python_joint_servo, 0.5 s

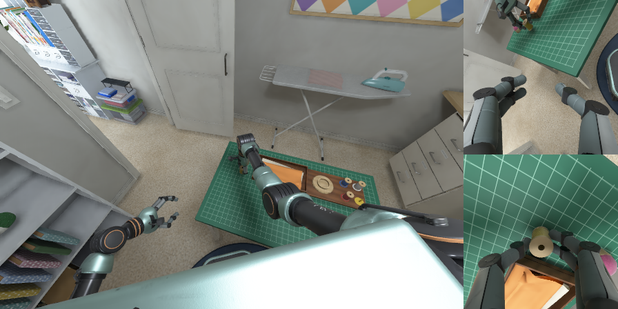R joints 31 -7 52 -6 -83 4, 572 -174 826, 0 0 -100, 100 0 0, 25, tips 0 -22 145, 12 20 147, -12 20 146. L joints -29 25 121 58 -52 -13, 384 178 934, 50 -59 -64, -79 0 -62, 46, tips 0 32 146, 12 -31 147, -12 -31 147. Torso joints 828. Base. Head -12 53. Camera 126 -15 1587, 59 -12 -80, -21 -98 0
right.servo_j([0.545, -0.118, 0.908, -0.103, -1.454, 0.076])
right.gripper.move(0.025)
right.move_thumb(0.000, -0.022, 0.145)
right.move_index(0.012, 0.020, 0.147)
right.move_middle(-0.012, 0.020, 0.146)
left.servo_j([-0.509, 0.436, 2.115, 1.008, -0.901, -0.232])
left.gripper.move(0.046)
left.move_thumb(0.000, 0.032, 0.146)
left.move_index(0.012, -0.031, 0.147)
left.move_middle(-0.012, -0.031, 0.147)
torso.move(0.828)
base.move(0.000, 0.000, 0.000)
head.move(-0.208, 0.924)

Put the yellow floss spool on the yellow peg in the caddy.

right.servo_j([0.393, 0.003, 1.340, 0.003, -1.737, -0.016])
right.gripper.move(0.010)
right.move_thumb(0.000, -0.010, 0.141)
right.move_index(0.012, 0.009, 0.143)
right.move_middle(-0.012, 0.010, 0.143)
left.servo_j([-0.509, 0.435, 2.116, 1.006, -0.903, -0.231])
left.move_thumb(0.000, 0.033, 0.146)
head.move(-0.205, 0.925)
